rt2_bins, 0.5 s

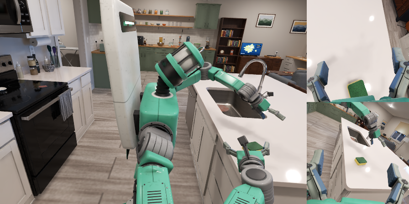R 357 -216 238, 28 96 -7, 93 -25 26, 116. L 672 127 183, 75 -18 -63, 15 -89 44, 116. Base. Camera 26 -778 624, -3 92 -39, 100 5 4

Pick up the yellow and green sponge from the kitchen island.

0 128 128 128 128 128 128 0 69 93 71 179 207 150 0 128 128 128
